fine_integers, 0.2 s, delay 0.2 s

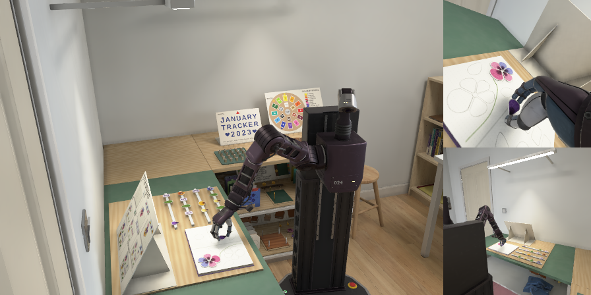R 237 -538 858, 6 0 -100, 38 -92 2, 31, tips 12 17 105, 20 61 106, 5 61 105, -8 34 53, -18 33 47. Base. Camera 1602 -649 1819, -92 8 -39, 10 99 -3
23695,-53831,85806,30734,6132,865,3096,1243,1716,10454,2017,6087,10559,493,6058,10494,-830,3379,5293,-1760,3305,4741,0,0,0

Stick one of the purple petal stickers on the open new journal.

30583,-52216,84264,30448,7339,895,1609,1252,2022,10422,1998,6003,10489,495,5977,10497,-838,3388,5326,-1770,3305,4767,0,3,0
